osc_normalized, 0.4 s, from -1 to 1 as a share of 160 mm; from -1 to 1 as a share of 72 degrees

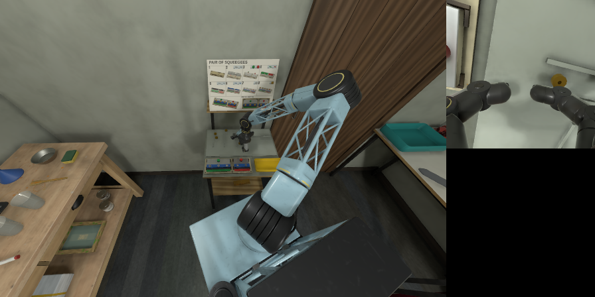R 602 -276 54, 7 0 -100, 98 -20 6, 23, tips 0 -24 158, 30 125 157, 0 22 160, -30 118 163. Camera 9 170 936, 57 -27 -78, -43 -90 0

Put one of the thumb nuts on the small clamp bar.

[0.312, -0.106, -0.003, -0.010, -0.024, 0.000, 0.69, 0.000, 0.000, 0.000, 0.000, 0.000, 0.000, 0.000, 0.000, 0.000, 0.000, 0.018, -0.012]
